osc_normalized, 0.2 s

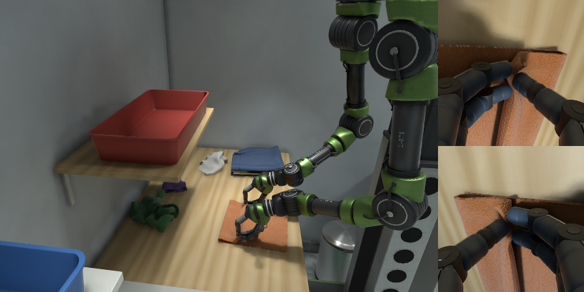R 410 -128 32, 50 0 -87, -86 8 -50, 0, tips 0 -10 146, 12 5 146, -12 7 146. L 425 75 33, 50 1 -87, 87 3 50, 0, tips 0 10 146, 12 -7 146, -12 -5 146. Base. Camera 390 936 806, 13 -89 -43, -99 -14 0

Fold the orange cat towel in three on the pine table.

[-0.003, 0.000, 0.003, 0.000, 0.000, 0.000, 1.00, 0.000, -0.211, 0.099, 0.000, 0.182, 0.065, 0.000, 0.178, 0.063, 0.000, 0.000, 0.000, 0.000, 0.000, 0.000, 1.00, 0.000, 0.210, 0.097, 0.000, -0.181, 0.065, 0.000, -0.182, 0.063, 0.000, 0.000, 0.000]
